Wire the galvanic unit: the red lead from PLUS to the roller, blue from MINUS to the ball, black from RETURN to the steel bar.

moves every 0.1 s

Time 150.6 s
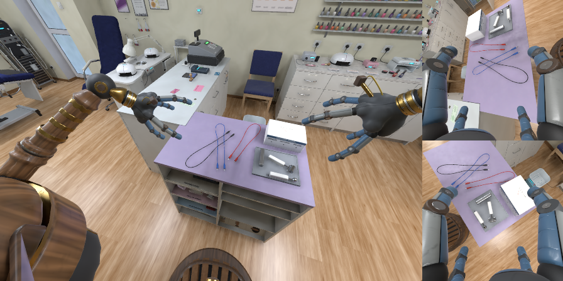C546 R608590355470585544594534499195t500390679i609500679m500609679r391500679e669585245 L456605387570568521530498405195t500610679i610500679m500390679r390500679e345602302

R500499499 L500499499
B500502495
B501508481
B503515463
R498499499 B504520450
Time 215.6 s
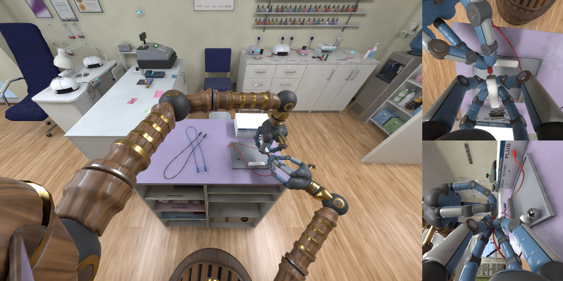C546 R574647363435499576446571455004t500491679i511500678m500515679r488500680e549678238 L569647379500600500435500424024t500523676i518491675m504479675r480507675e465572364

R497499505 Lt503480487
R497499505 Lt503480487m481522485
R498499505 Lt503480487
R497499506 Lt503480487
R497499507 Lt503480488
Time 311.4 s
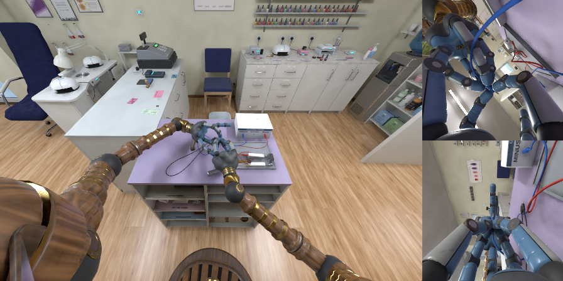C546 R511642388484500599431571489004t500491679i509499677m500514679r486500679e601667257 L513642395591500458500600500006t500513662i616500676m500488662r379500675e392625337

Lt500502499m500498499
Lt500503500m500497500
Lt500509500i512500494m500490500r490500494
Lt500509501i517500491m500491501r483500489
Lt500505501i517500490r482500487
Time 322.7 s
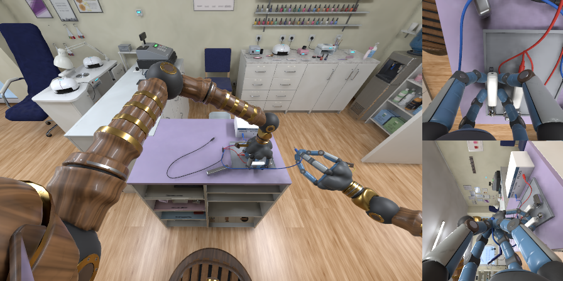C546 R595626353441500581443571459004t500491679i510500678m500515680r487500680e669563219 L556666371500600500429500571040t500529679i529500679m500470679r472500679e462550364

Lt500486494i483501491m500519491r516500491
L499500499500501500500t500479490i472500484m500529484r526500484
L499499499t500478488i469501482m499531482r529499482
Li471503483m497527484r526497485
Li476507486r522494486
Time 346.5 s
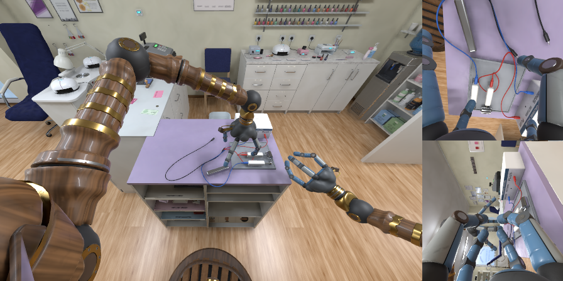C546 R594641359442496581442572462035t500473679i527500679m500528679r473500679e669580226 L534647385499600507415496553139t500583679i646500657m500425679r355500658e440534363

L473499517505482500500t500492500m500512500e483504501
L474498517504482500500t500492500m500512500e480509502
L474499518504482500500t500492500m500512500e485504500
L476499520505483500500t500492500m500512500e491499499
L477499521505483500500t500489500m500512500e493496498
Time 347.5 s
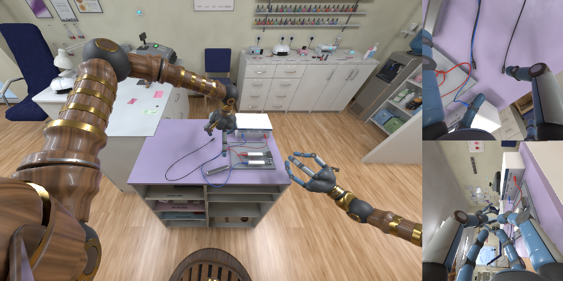C546 R594641359442496581442572462035t500473679i527500679m500528679r473500679e669580226 L510646411490597521401494484068t500550679i646500657m500463668r355500658e426536363

L492500529506483499500t500487489m500511494
L495499531507483499500t500489487m500511498
L497500532506484499500t500489489e518509504
L497503533505487500500t500490494m500505500e519511504
L497507533504491500500t500492497m500505500e518516505
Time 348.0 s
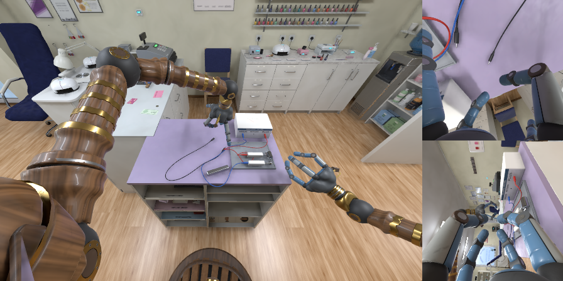C546 R594641359442496581442572462035t500473679i527500679m500528679r473500679e669580226 L507647429484595527411498454035t500531664i646500657m500476663r355500658e432541365

L497512527503495499500t500495499e515518505
L498516517t500496500
L498515508t500496500
L499511501t500494500
L499507498501500500500t500498499m500503499
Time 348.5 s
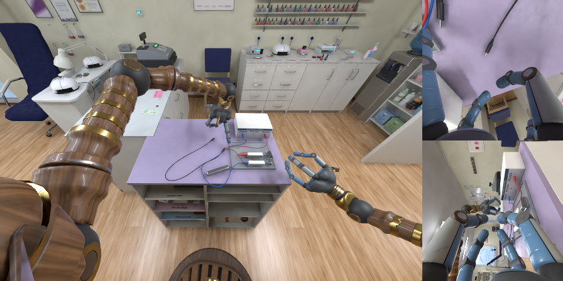C546 R594641358442496581442572462035t500473679i527500679m500528679r473500679e669580225 L507655438483595528413499450024t500523663i646500657m500480663r355500658e436548366

L499503498t500496497i495500504m500508495r504500504
L499501499t500499499i500500501m500501499r499500500
Lt500499501i501500499m500497501
Lt500500502
hold
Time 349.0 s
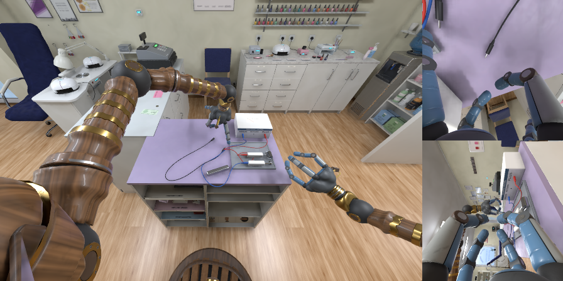C546 R594641358442496581442572462035t500473679i527500679m500528679r473500679e669580226 L507656438483594528413500450020t500520663i645500658m500481662r355500659e436549366

hold
L498502500
L496506502
L495511502
L495514502
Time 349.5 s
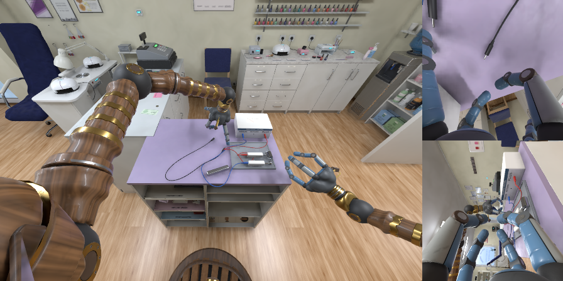C546 R594641358442496581442572462035t500473679i527500679m500528679r473500679e669580226 L506660439483594528413500450021t500520663i646500657m500480662r355500659e436551366

L497511501
L499506499
L499502496e504500500
L499500493
L499499491
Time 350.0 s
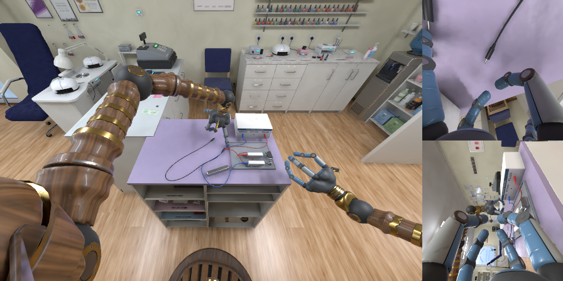C546 R594641358442496581442572462035t500473679i527500679m500528679r473500679e669580226 L505663437483594528413500450021t500520663i646500657m500480662r355500659e436553367

L498499489
L497498489
L496499490
L496499491
L497499494
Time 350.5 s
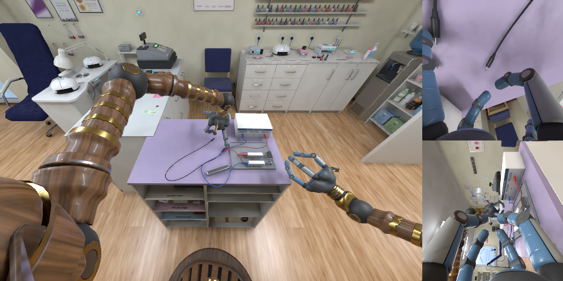C546 R594641358442496581442572462035t500473679i527500679m500528679r473500679e669580226 L504663432483594529413500450021t500520663i646500657m500480662r355500659e433551366

L496499498
L495499501
L492499503
L489499505
L487500506i498500502e497502500
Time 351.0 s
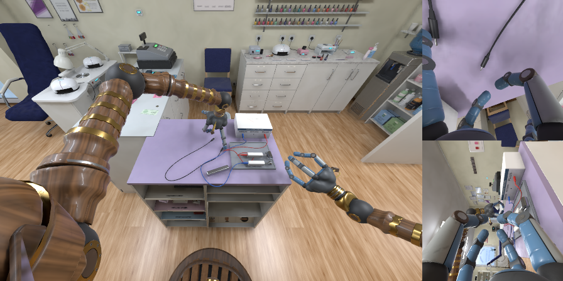C546 R594641358442496581442572462035t500473679i527500679m500528679r473500679e669580226 L501663434483594528413500450021t500520663i646500657m500480662r355500659e431551366

L488500505i500500501e499500500
L491499503
L494498501
L497498500
L499496500
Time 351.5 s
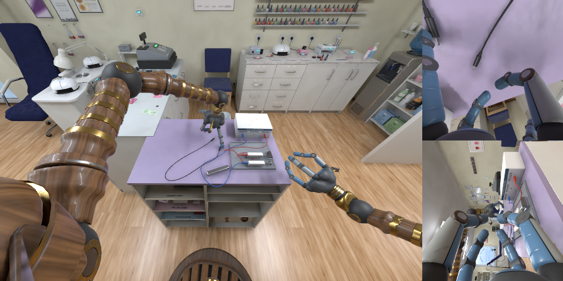C546 R594641358442496581442572462035t500473679i527500679m500528679r473500679e669580226 L497662436483594528413500450021t500520663i646500658m500480662r355500659e429550366

L500490500
L502485499
L505480491499501500500
L509478483498504500500
L511486475493512500500e499491498
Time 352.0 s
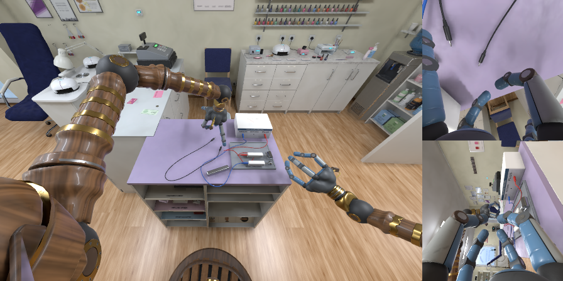C546 R594641358442496581442572462035t500473679i527500679m500528679r473500679e669580226 L500654432484595528412499452021t500520663i646500658m500480662r355500659e428545365

L512498470488520500500
L511505470487524500500
L510509470487526499500
L510511470487526497500e493518502
L509511471488525496500e495517502
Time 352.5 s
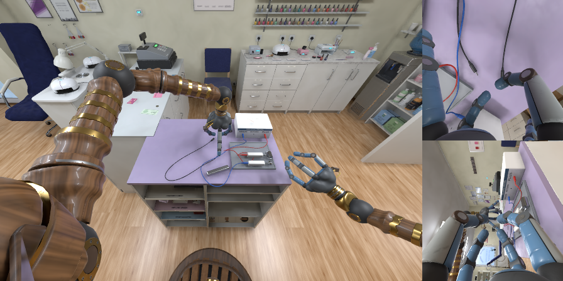C546 R594641358442496581442572462035t500473679i527500679m500528679r473500679e669580226 L508657414495600508400495502021t500520663i646500658m500480662r355500659e424549365

L508511473491521496500e494515501
L508509476494516496500
L506506483496509498500
L502504490
L500501495
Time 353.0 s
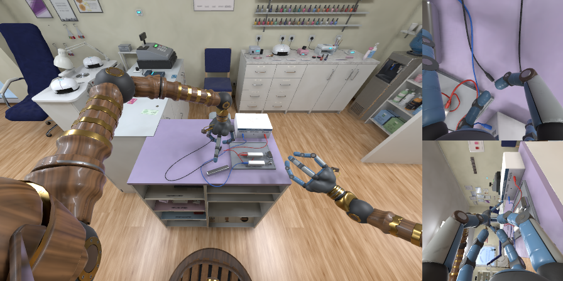C546 R594641358442496581442572462035t500473679i527500679m500528679r473500679e669580226 L512662404500600500403500523021t500520663i646500658m500480662r355500659e422554365

L499500498
hold
hold
L500506499500502499500
L500513500500504499500
L500519500500507500500e507513502
